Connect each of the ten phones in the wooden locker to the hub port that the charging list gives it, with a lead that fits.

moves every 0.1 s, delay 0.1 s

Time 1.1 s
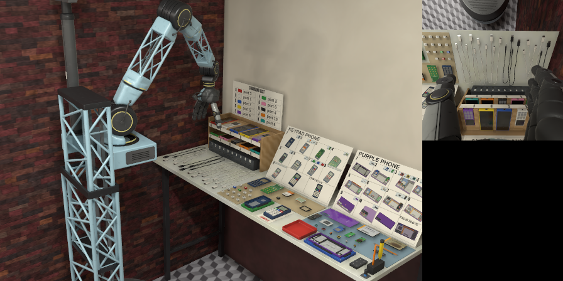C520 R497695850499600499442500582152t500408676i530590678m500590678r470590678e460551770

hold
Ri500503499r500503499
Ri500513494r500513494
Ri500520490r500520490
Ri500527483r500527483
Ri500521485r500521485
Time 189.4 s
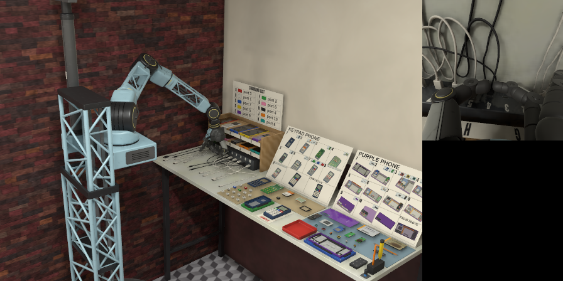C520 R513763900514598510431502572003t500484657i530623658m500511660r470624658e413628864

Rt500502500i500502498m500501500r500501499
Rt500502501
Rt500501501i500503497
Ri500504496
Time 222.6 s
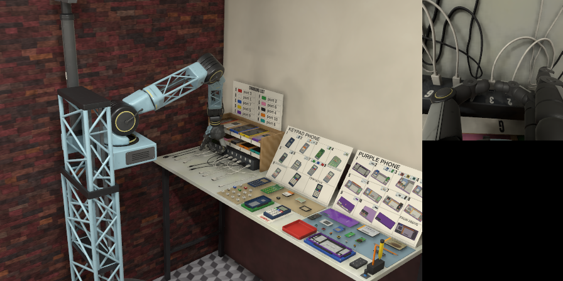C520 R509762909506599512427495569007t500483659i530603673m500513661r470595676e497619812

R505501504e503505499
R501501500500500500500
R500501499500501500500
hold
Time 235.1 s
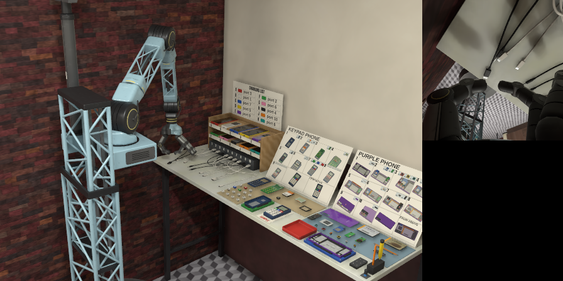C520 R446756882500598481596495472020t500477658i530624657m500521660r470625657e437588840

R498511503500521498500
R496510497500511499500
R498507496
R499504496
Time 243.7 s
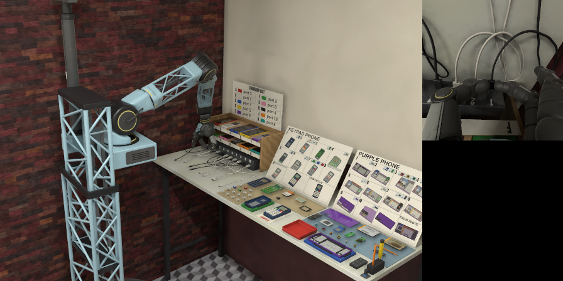C520 R496762922510598517430495571007t500483658i530595676m500513661r470595676e489620823

R499500499
hold
hold
hold
hold
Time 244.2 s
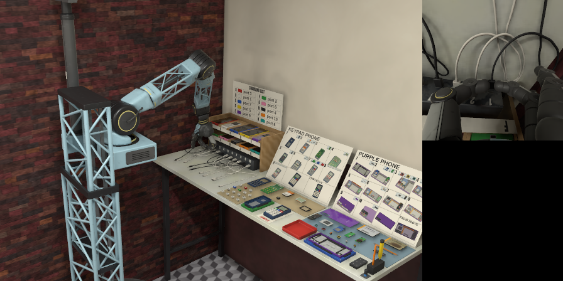C520 R496762922514597519428497569007t500483658i530595676m500513661r470595676e487616824

R501499501
R503499503
R504499503
R504500503
R503500501
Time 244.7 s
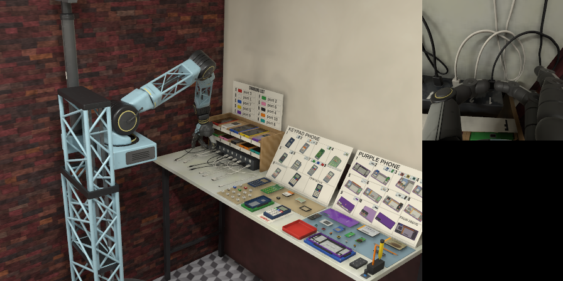C520 R497762923514597519428497569007t500483658i530595676m500513661r470595676e487617824

R503500500
hold
R503500500
R502500501
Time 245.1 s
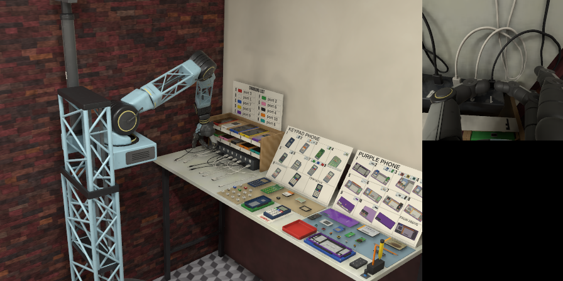C520 R497762923514597519428496569007t500483658i530595676m500513661r470595676e487617823

R502500502
hold
hold
Rt500512493m500481488
Rt500515491m500477485
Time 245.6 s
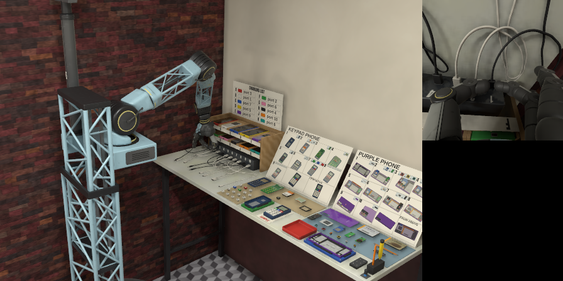C520 R498762923514597519428497569007t500483658i530595676m500513661r470595676e487618824

R502500501501501499500m500476484
R502500502501503499500t500516490m500475484
R502500503502505498500
R503500504502505498500
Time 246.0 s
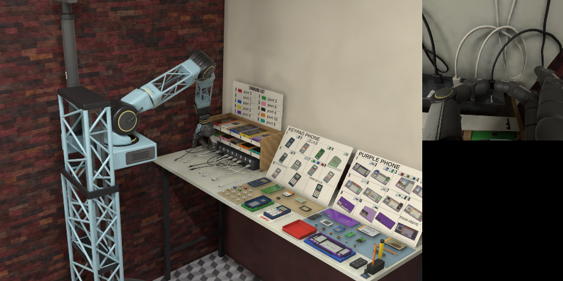C520 R498762923515597520429497571007t500483659i530595676m500513660r470595676e486616825

R503500505501505498500
R504500505501504499500
R505500505501503499500
R505501504
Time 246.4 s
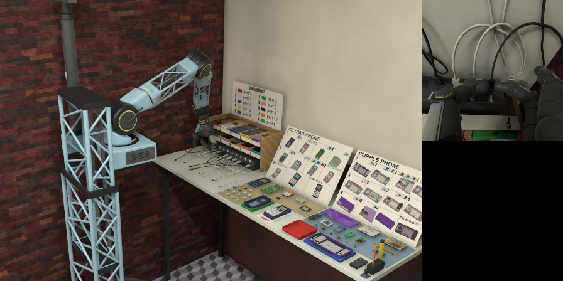C520 R498762924518596520434497575007t500483659i530595676m500513661r470595676e483615827

R505501504
hold
hold
hold
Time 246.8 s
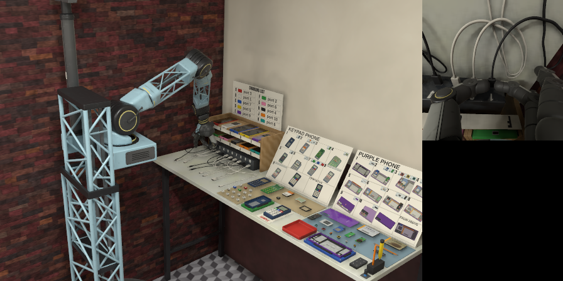C520 R499762925519596520434497575007t500483659i530595676m500513661r470595676e483616827

hold
hold
hold
hold
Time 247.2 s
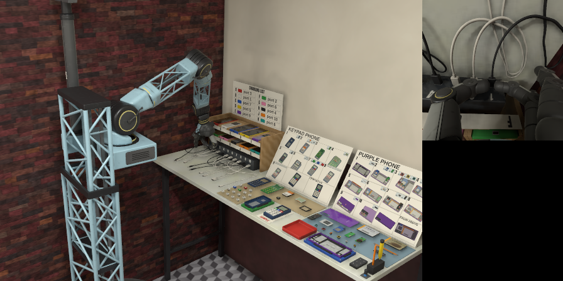C520 R499762925519596520434497575007t500483659i530595676m500513661r470595676e483616827

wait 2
R502500501
Rt500514491i500499500m500479486r500499501
R501500500t500511493i500498501m500484490r500498501
R500500500t500508495m500488493
Rt500507496i500499500m500490495r500499500
R499500500t500505497m500492496
R499500499i500501499m500494497r500501500
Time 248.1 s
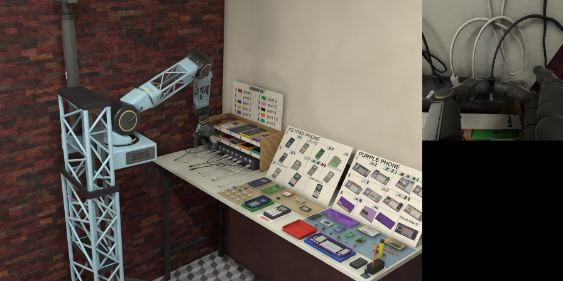C520 R499762925519596520434497575006t500482659i530593677m500512661r470593677e483616827

R497500498499500501500t500504498i500504499m500495497r500503499
R495500496498500502500i500506497r500506497
R494500495498500503500t500503498i500508496m500496498r500508496
R495500494498499503500i500509495r500509495
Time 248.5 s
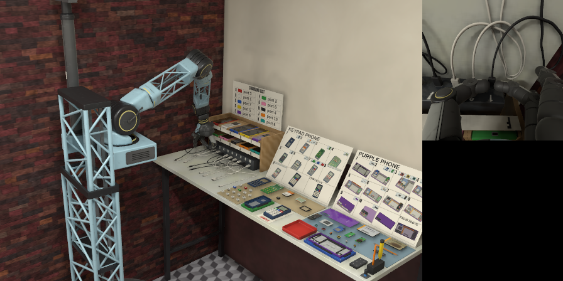C520 R497762924517597519434497575007t500482659i530599674m500513661r470599674e484616827

R495501495497500503500i500509495r500509495
R495500496498500503500i500508496r500508495
R497500498i500506496r500507496
R499499498499500501500i500505497m500497498r500505497
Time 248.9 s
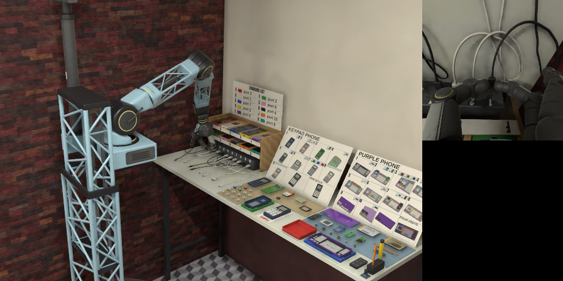C520 R495762923514598517434496575007t500482659i530609669m500513661r470609668e485617825

Rr500504498
R500500500i500503498r500503498
Rt500502499i500502499
hold
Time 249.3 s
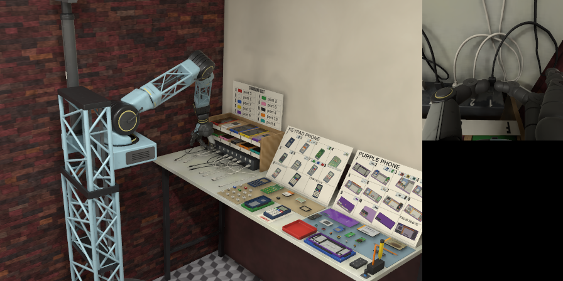C520 R495762922513598516434497575007t500483658i530613666m500513661r470613666e486617825

Ri500501499r500501499
Ri500501499m500496498r500502499
Rt500505497i500500499m500492495r500501499
Rt500509495i500496502m500487492r500496503
R501499501502498499500t500511494i500492505m500482490r500493505
